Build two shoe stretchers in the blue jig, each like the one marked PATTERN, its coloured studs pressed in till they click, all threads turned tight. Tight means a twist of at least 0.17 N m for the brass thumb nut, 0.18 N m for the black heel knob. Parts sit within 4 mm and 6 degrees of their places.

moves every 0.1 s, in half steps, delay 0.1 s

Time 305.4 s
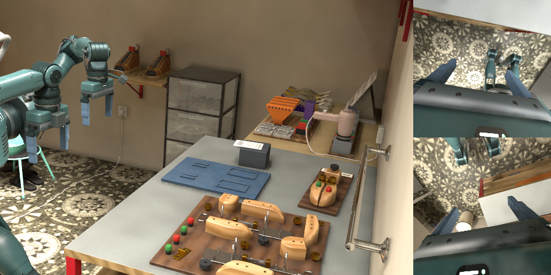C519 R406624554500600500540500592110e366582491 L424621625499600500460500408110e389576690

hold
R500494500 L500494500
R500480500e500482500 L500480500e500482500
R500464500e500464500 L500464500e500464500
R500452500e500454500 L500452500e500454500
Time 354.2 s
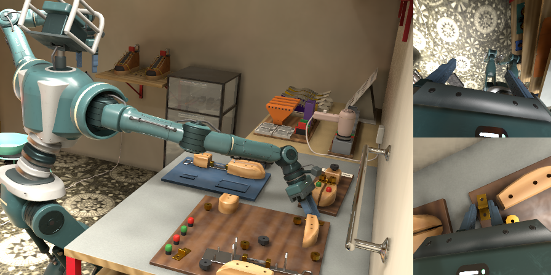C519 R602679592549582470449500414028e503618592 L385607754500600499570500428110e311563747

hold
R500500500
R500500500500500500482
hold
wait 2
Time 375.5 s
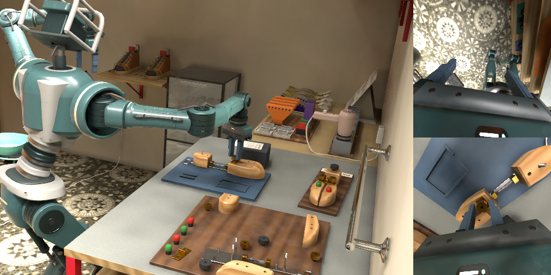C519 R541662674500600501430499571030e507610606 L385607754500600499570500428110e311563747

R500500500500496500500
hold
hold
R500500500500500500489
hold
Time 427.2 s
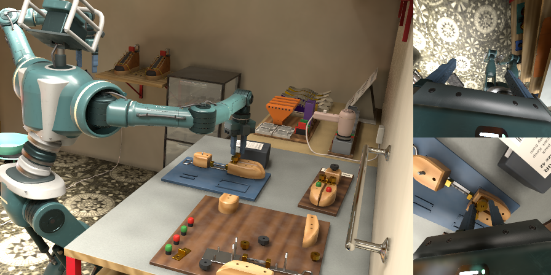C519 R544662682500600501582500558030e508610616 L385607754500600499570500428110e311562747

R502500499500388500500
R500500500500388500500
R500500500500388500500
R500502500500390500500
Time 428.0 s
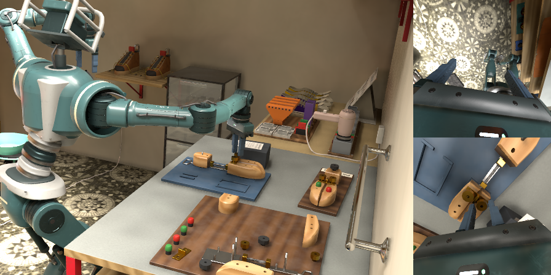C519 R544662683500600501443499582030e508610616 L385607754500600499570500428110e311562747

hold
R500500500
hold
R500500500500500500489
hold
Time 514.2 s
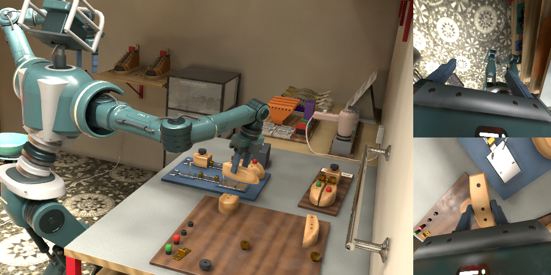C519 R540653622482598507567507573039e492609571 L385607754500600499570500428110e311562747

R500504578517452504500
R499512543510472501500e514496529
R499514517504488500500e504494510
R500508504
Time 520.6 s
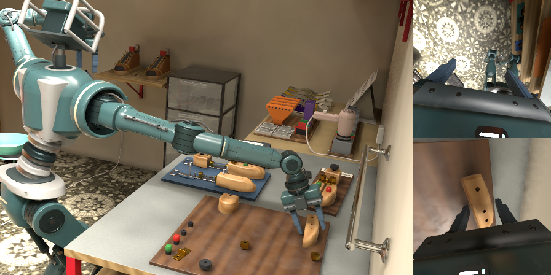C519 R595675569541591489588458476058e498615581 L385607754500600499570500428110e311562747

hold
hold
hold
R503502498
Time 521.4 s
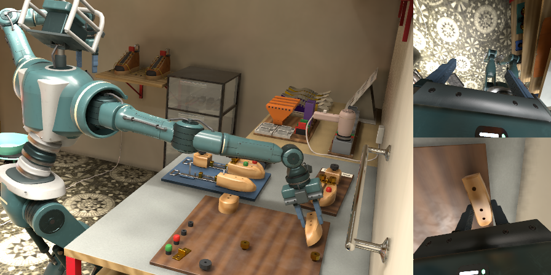C519 R595669570540591489589458479040e497612579 L385607754499600499570500428110e311562747

R457424570485454517500
R443452593487452520500
R436476605490452521500
R434492608490452521500
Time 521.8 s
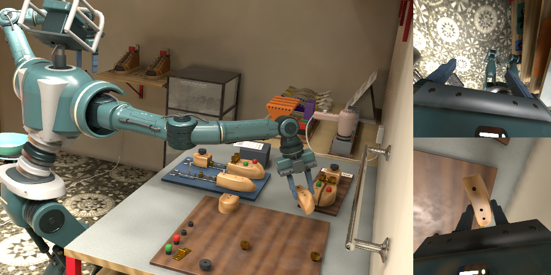C519 R586652583534594491593467513039e494609573 L385607754500600499570500428110e311562747

R432500612490450521500
R431502615492450521500
R432502612495450522500
R431502615497448521500e515490524 Le500500500
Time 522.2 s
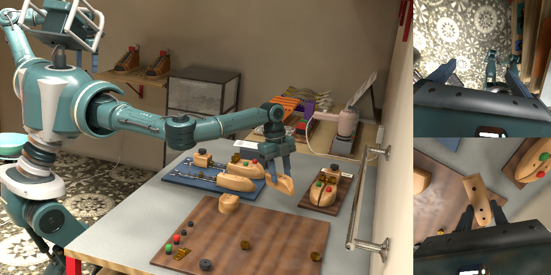C519 R572651606523597494586482548039e494609573 L385607754500600499570500428110e311562747

R432504612498450520500
R433502611498450520500
R432502609500450519500
R438500601501452516500
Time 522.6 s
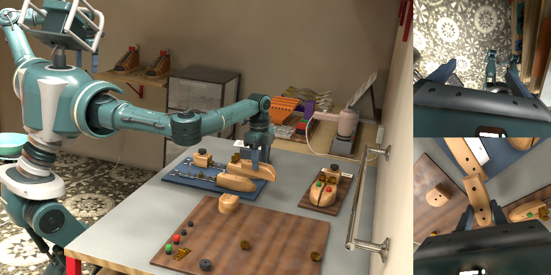C519 R557652630511599498563495577039e497607579 L385607754500600499570500428110e311562747

R444500588502458515500
R459506566502470511500
R478514536502484506500
R491516515502494503500
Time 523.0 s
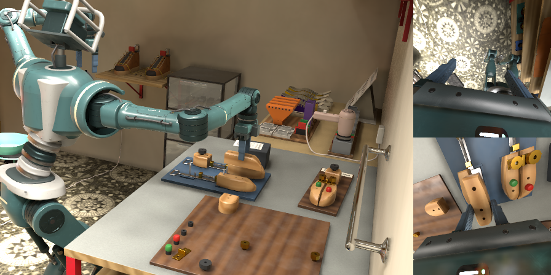C519 R545652648501600500538499593039e501607587 L385607754500600499570500428110e311562747

hold
hold
R500500500
hold
R499502498499498498500
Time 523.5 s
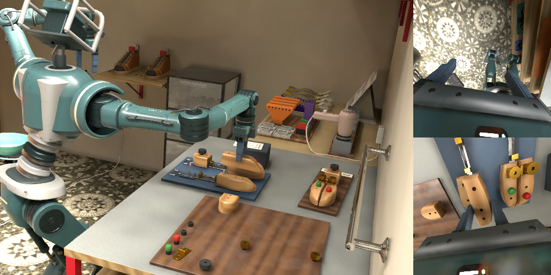C519 R544654650500600501535499594039e502607588 L385607754500600499570500428110e311562747

R499502498497498495500
R500506500
R500508500498500497500
R500510500
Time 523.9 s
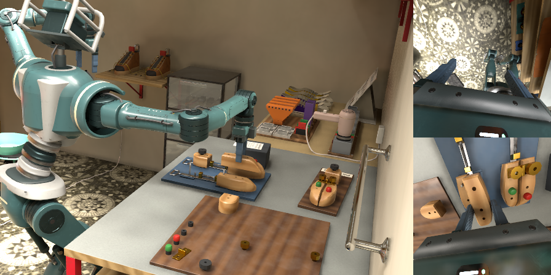C519 R544655650502600500534500594039e502607588 L385607754500600499570500428110e311562747

R500512500
R500520500
R500532500
R500540500
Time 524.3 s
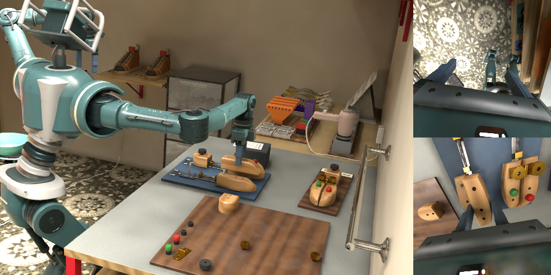C519 R544658650503600499534500594039e502608587 L385607754500600499570500428110e311562747

R500542500
R499532498
R500518500
R500506500
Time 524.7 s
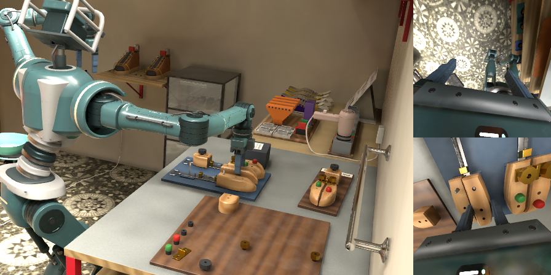C519 R544666650503600499534500594039e502610587 L385607754500600499570500428110e311562747

R500502500
hold
hold
hold
R500500500500500500530
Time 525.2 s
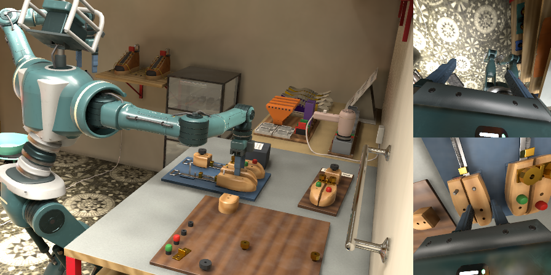C519 R544668650503600499534500594039e502611587 L385607754500600499570500428110e311562747

hold
hold
hold
hold
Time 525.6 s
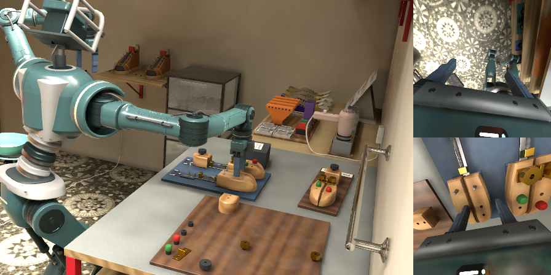C519 R544668650503600499534500594063e502611587 L385607754500600499570500428110e311562747

hold
R500490496500506500500
R497472488500514500500
R492466465501538502500
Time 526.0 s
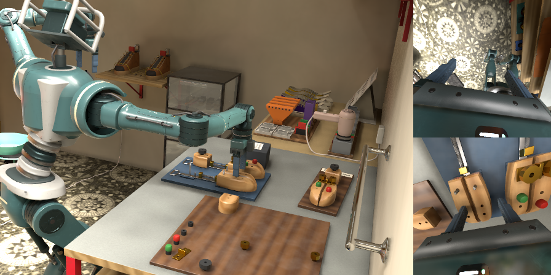C519 R544666650503600499537500593069e501610587 L385607754500600499570500428110e311562747

R484476430503568501500
R477488404502590499500
R475496393502600499500
R474500391501602502500
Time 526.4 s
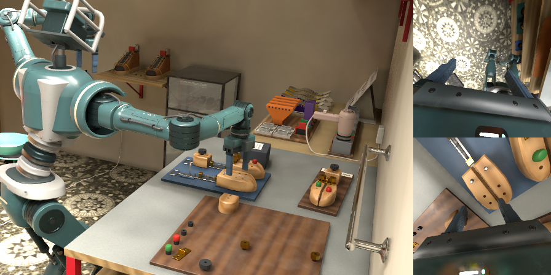C519 R540661634502600499579499561069e496610576 L385607754500600499570500428110e311562747

R476502395501600502500
R477506401501594502500
R479510414501582502500e446508449 Le500500500
R484514434500566500500
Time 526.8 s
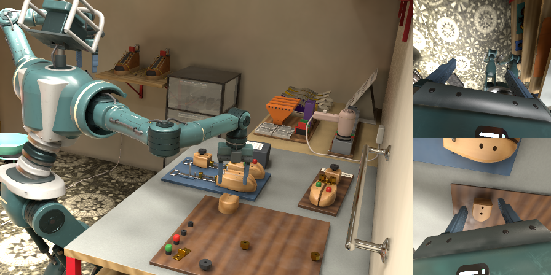C519 R535662612500600500600500495069e483610560 L385607754500600499570500428110e311562747

R489518457500546500500
R495516477498526501500
R499508491500512500500
hold
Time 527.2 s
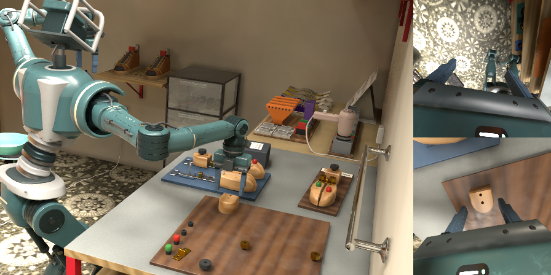C519 R533665604500600500594500465069e476611555 L385607754500600499570500428110e311562747

hold
hold
R498518501
R498538501498498501500
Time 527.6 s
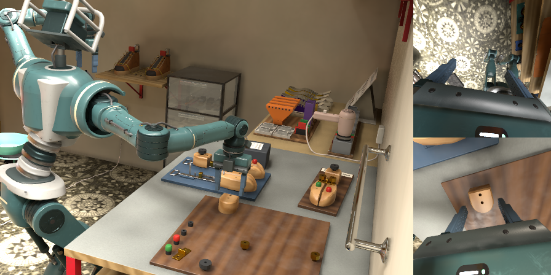C519 R533666604500600500594500465069e476611555 L385607754500600499570500428110e311562747

R500544500
R500536500
R500520500
hold
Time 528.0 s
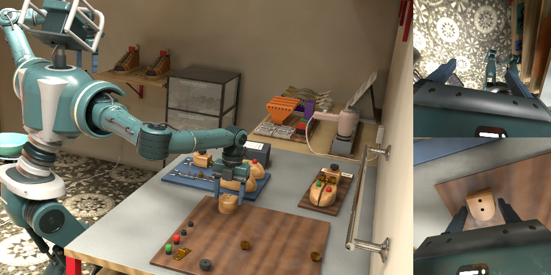C519 R533674604500600500594500465069e476611555 L385607754500600499570500428110e311562747

hold
hold
R500500500500500500477
hold
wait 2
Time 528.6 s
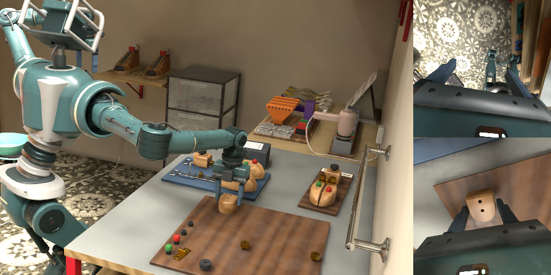C519 R533674604500600500594500465058e476611555 L385607754500600499570500428110e311562747

hold
hold
R498488501500504500500
R498466501500510500500
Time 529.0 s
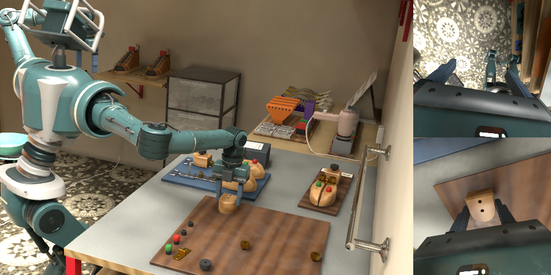C519 R533674604500600500594500465057e476611555 L385607754500600499570500428110e311562747

R493442512500524500500
R485422529500546500500
R472422553499562498500
R458438579500570500500
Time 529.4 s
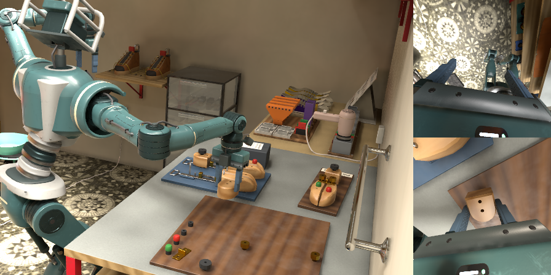C519 R531661608500600500582500443057e476610555 L385607754500600499570500428110e311562747

R447462595502572499500
R443482600502572499500
R441494604501572502500
R440500607501574502500
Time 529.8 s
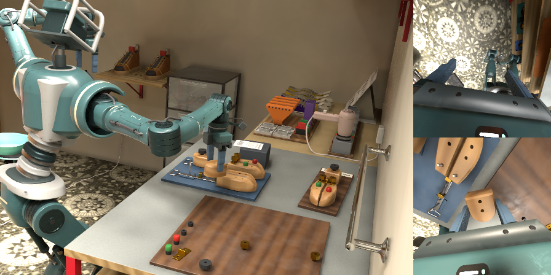C519 R519654628500600500543500410057e483610561 L385607754500600499570500428110e311562747

R442502606500574500500
R442500603502572499500e550490568 Le500500500
R446498594503566501500e545486566
R453498579503558501500e537490562
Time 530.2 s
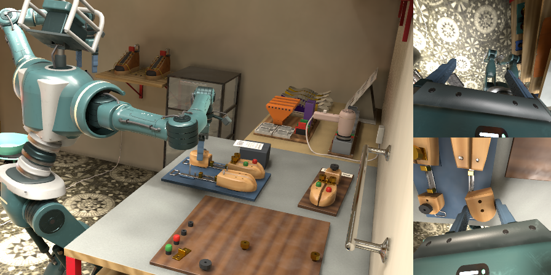C519 R507654650500600500492500400057e494609574 L385607754500600499570500428110e311562747

R467506559501542502500e527492549
R483516532500524500500e515498531
R493516512500510500500
hold
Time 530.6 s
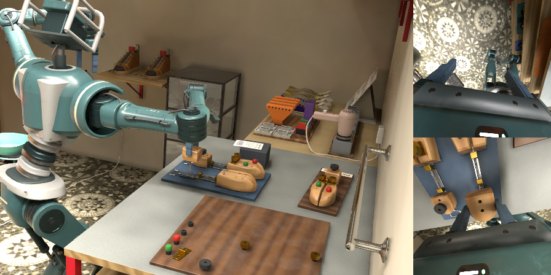C519 R500656660499600501466500406057e500607584 L385608754500600499570500428110e311562747

hold
hold
R502506499501502502500
R501512497
R501516497
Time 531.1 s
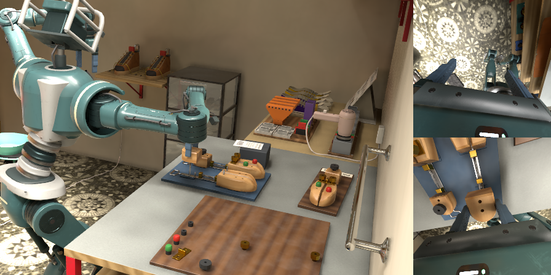C519 R500657660499600501466501406057e500607584 L385607754500600499570500428110e311562747

R501516497
R500524500
R500532500
R500536500
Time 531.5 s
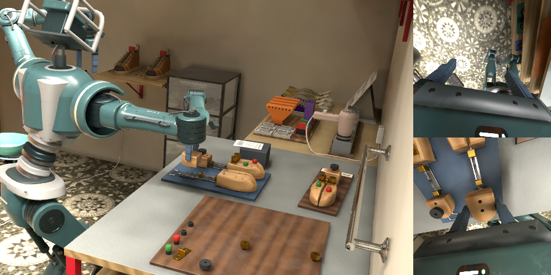C519 R500661660499600501465501406057e500608584 L385607754500600499570500428110e311562747

R500534500
R500536500
R500532500
R500524500
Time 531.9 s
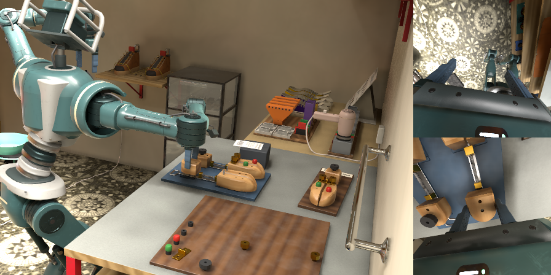C519 R500669660498600502465501406057e500610584 L385607754500600499570500428110e311562747

R500512500
hold
hold
R500502500500500500510
